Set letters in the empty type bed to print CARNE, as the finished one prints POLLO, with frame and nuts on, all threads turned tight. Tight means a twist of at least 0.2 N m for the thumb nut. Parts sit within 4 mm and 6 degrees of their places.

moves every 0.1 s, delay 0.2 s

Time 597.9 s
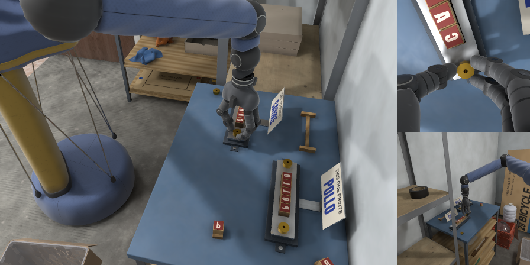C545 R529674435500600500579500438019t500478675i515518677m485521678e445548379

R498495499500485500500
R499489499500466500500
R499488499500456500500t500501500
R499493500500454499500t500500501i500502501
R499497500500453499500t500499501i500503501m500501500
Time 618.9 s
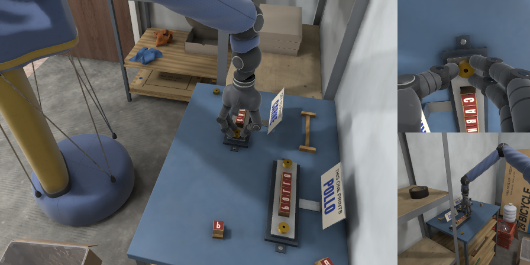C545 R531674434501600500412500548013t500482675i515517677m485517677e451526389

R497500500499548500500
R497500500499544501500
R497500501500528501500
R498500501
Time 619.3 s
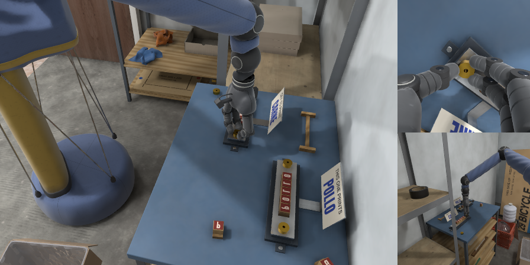C545 R530674434501600500468500595013t500482675i515517677m485518677e449533385

hold
R498500501500500500500
hold
R498500501500502500500
R498500501500511500500
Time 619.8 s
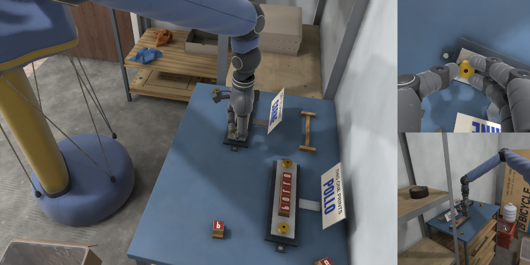C545 R530674434500600500493500600013t500482675i515517677m485518677e448536384

R499500501500522500500
R499500500500526500500
R499500500500525500500
R499500501499516500500
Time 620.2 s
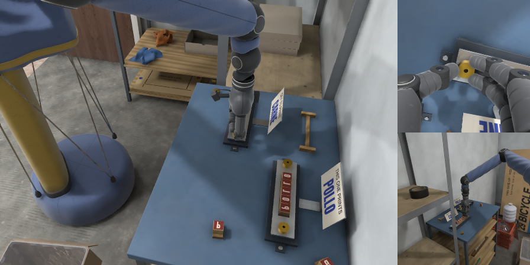C545 R530674434500600500510500599013t500482675i515517677m485518677e448537383

R499500500499506500500m500477490
R499500500500502500500
hold
R499499501500502500500
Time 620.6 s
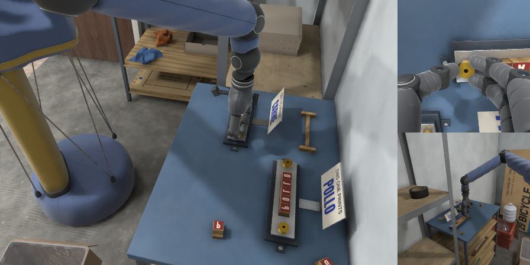C545 R530674434500600500534500594013t500482675i515517677m485518677e447539383

R500500500500512500500
R500500500500522500500
R499499500500527500500
R498500501500526500500
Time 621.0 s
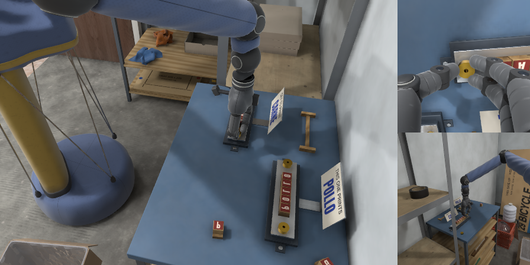C545 R530674434500600500541500591012t500482675i515518677m485516677e447540382

R499500501500516499500
R500500500500507499500
hold
hold
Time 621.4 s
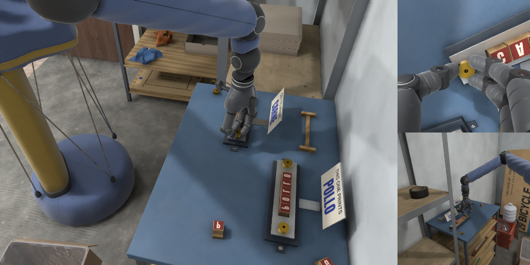C545 R529674434500600500568500573012t500482675i515517677m485518677e446542381

R500500499499517500500
R500499499499530500500
R501499498500522500500
R501500498i500484492m500474488
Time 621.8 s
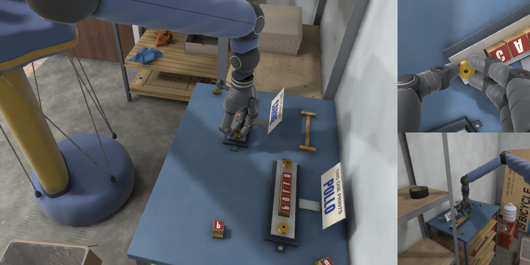C545 R529674434500600500576500564012t500482675i515516677m485519677e446543381

hold
hold
R500500498499518499500
R500500498499532499500
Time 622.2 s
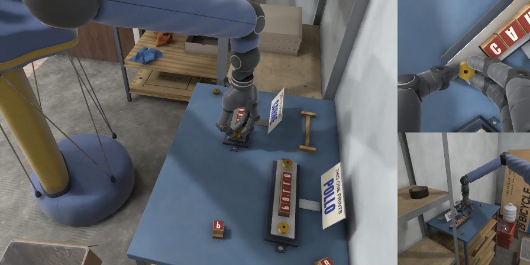C545 R529674434499600500587500549012t500482675i515515676m485519677e446544381

R500500497500523500500
R500500497500509500500
hold
Ri500485494m500473488
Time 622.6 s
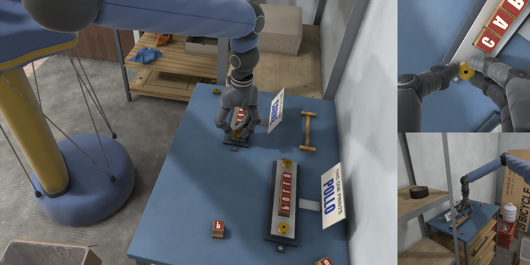C545 R529674435500600500597500523012t500482674i515514676m485520677e446546380

R500499496500504499500
R500499496500518499500
R499500497499530500500
R499500496499522500500i500484492m500475490
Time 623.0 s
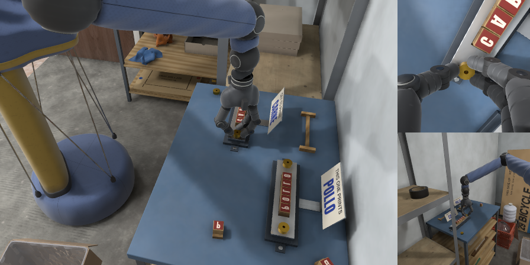C545 R529674435500600500598500519012t500482674i515514676m485520677e446545380

hold
R499500494
hold
Rt500519492i500490495m500480493
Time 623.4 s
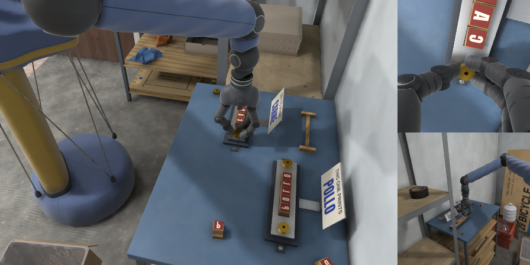C545 R529674436500600500600500492009t500483674i515510675m485522678e446547380

R499500495t500507498i500497499m500493498
R499501496t500499500i500504502m500501500
R499501497499501500500t500498500i500506503m500502500
Rt500497499i500507502m500503499
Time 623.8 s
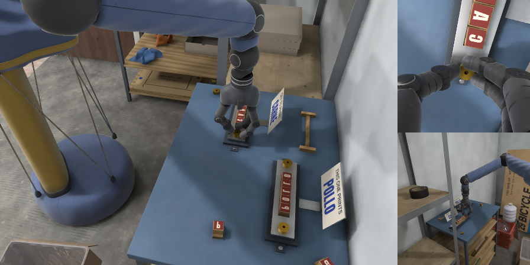C545 R529674436500600500600500491008t500484674i515507673m485522678e445547380

Rt500498500
Ri500508503
R499498496i500509504
R499488496i500511505m500498501
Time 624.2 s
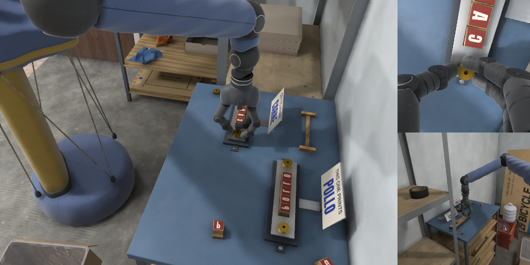C545 R529674436500600500600500490013t500480674i515507672m485525678e445547380

R498476499499498500500t500501500i500512505
R496468509499489500500i500510503m500498500e500480504
R494468522500477500500t500499501i500508501e505473509
R493480528500465500500t500497502e509482510
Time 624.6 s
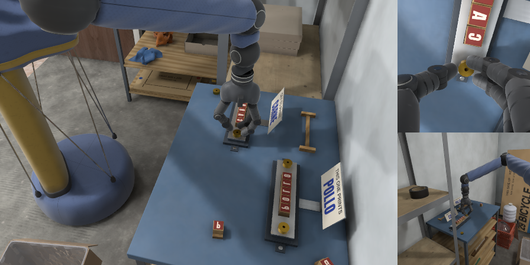C545 R529670435500600500600500491017t500480674i515515676m485524678e445544380

R494491528501457500500t500493502i500507500m500504500e510495508
R494497525501454500500t500492501i500506500m500505500e510501506
R494498525501453500500t500493501i500505501e511500507
R493499526501453500500e512499508
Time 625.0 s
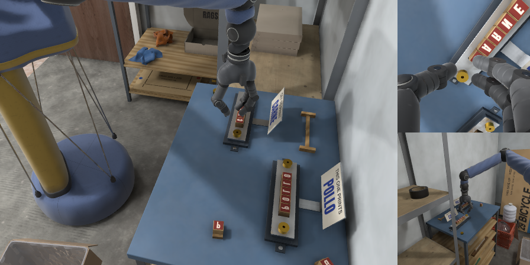C545 R527661446500600500592500540023t500477676i515523677m485524678e447536384

R493498526500453500500e513495510
R493498526500453500500i500501500e513491511
R494498526501454500500e513488513
R494498526501453500500e513487514
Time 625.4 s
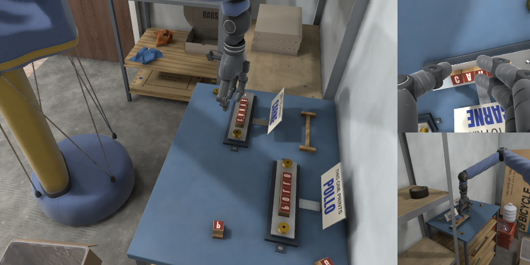C545 R524661457500600499542501591034t500471677i515528678m485528678e453533388

R494498525501453500500e513485516
R494498525501453500500e513484517
R494498526501454500500e513484517
R494498526501454500500e514485519
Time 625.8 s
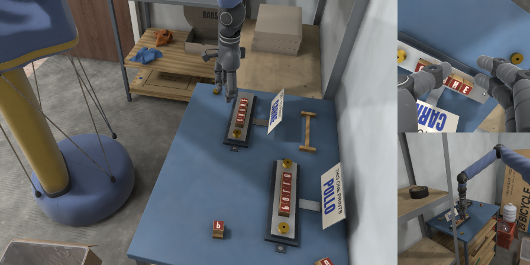C545 R522661469500600499471501596035t500471677i515528678m485528678e459526396

R493498526501453500500e513485519
R493498525501453500500e513485521
R494498526501453500500
R494500526501454500500
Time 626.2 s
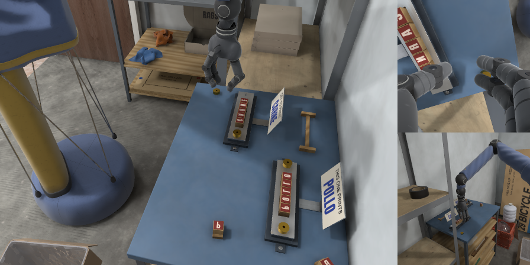C545 R520661481500600499415500553035t500471677i515528678m485528678e466517406

R494503525501454500500
R494511522501455500500
R495519519501460500500
R497522511501475499500
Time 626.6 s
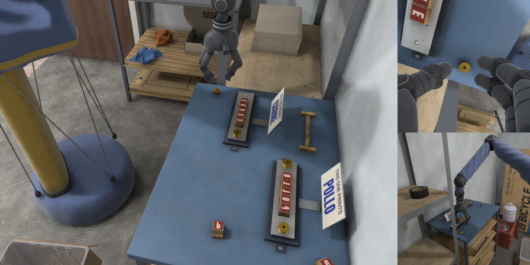C545 R517662492500600499401499483035t500471677i515528678m485528678e473509418

R498520503501490499500
R498512500
R499505499
hold
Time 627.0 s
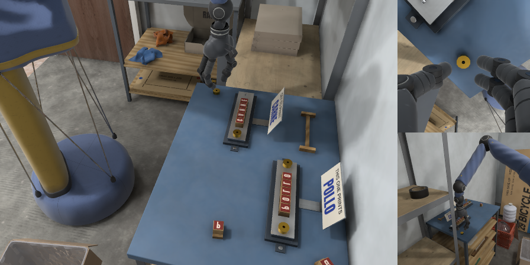C545 R516672498500600500416500445035t500471677i515528678m485528678e480511426

hold
hold
hold
R499503502t500503500i500497500m500497500
R499507504t500508498i500494499m500495499
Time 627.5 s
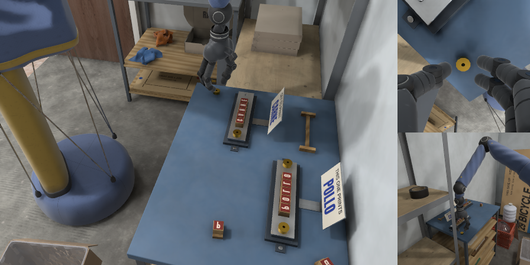C545 R516673497500600500416500445035t500471677i515528678m485528678e481512426

R499509504t500503500i500497500m500497500
R500509502t500509497i500494498m500494498
R499508501t500498501i500501501m500500501
R499507500
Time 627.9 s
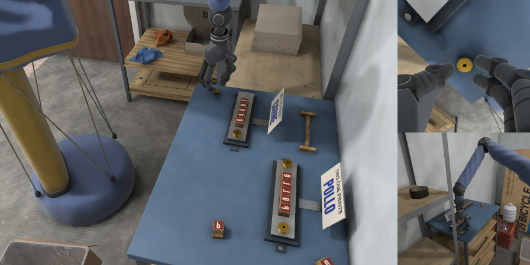C545 R517676499500600500416500446026t500476676i515524678m485525677e483514428

R498505500i500502501
R498503500i500501500
hold
R499499501
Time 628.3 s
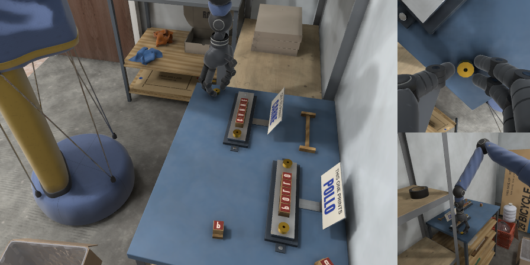C545 R517680499500600500416500446027t500475677i515525678m485525678e485516429

Rt500504500i500496500m500495500
Rt500505500i500495500
Rt500505500i500495500m500494500
Rt500505500i500495500m500495500
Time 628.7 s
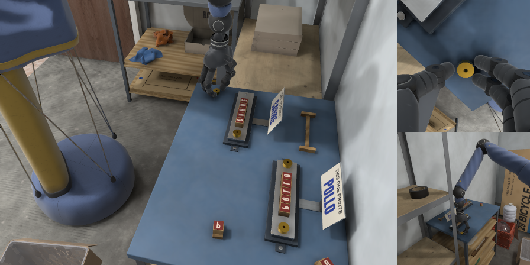C545 R517681499500600500416500446025t500476677i515523678m485523678e485516429

Rt500506498i500496499m500495498
Rt500515493i500489495m500488495
Rt500519491i500486494m500485493
Rt500517493i500488495m500487495
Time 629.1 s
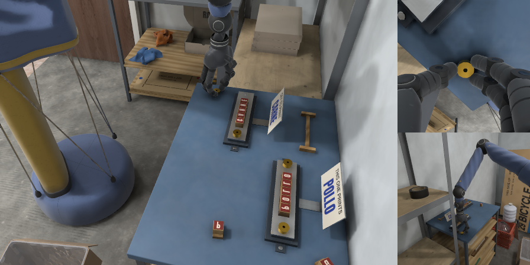C545 R517681499500600500416500446017t500480677i515519678m485519678e485516429

Rt500518492i500486495m500485494
Rt500520491i500484494m500484494
hold
R499497500
R499489500
R499480500
